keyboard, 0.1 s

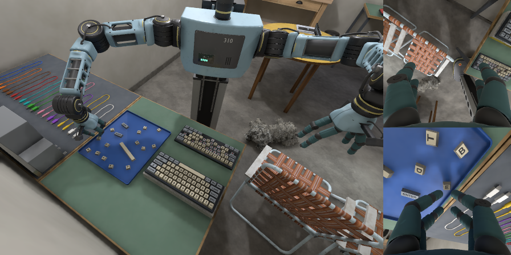R -400 641 492, -1 97 26, -100 0 -3, 14, tips 19 -15 131, 19 15 131, -19 15 131, -19 -15 131. L 414 389 286, 0 100 0, -99 0 13, 112, tips 19 66 131, 19 -66 131, -19 -66 131, -19 66 131. Base. Camera 688, 4 77 64, 100 -6 0

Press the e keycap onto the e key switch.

R> f2 w1
